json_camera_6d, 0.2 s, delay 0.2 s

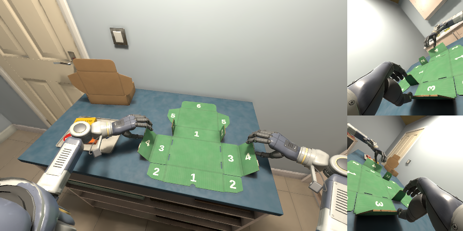R 323 129 598, -50 24 83, -59 -80 -12, 47, tips 14 17 124, 21 79 125, 4 79 125, -12 80 122, -27 82 109. L -125 75 651, 61 36 70, -71 65 28, 46, tips 14 -19 124, 21 -79 126, 4 -79 125, -12 -80 122, -27 -82 109. Base. Head 12 45. Camera 1465, 0 -71 -70
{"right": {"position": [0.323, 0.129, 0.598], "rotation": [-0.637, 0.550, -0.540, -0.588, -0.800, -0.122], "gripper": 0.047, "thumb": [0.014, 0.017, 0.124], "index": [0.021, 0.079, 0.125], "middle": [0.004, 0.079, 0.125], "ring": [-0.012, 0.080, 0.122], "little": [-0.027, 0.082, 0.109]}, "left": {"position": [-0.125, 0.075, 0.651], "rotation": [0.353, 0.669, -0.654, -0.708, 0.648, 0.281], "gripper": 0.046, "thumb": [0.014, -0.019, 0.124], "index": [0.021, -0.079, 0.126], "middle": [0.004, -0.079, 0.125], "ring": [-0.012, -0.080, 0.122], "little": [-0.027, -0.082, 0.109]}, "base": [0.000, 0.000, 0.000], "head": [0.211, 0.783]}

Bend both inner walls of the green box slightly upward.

{"right": {"position": [0.356, 0.158, 0.622], "rotation": [-0.671, 0.525, -0.524, -0.568, -0.818, -0.092], "gripper": 0.041, "thumb": [0.022, 0.022, 0.124], "index": [0.021, 0.079, 0.125], "middle": [0.004, 0.079, 0.125], "ring": [-0.012, 0.080, 0.122], "little": [-0.028, 0.082, 0.109]}, "left": {"position": [-0.157, 0.097, 0.682], "rotation": [0.394, 0.649, -0.651, -0.705, 0.668, 0.238], "gripper": 0.041, "thumb": [0.023, -0.022, 0.124], "index": [0.021, -0.079, 0.126], "middle": [0.004, -0.080, 0.126], "ring": [-0.012, -0.080, 0.122], "little": [-0.027, -0.082, 0.109]}, "base": [0.000, 0.000, 0.000], "head": [0.211, 0.783]}
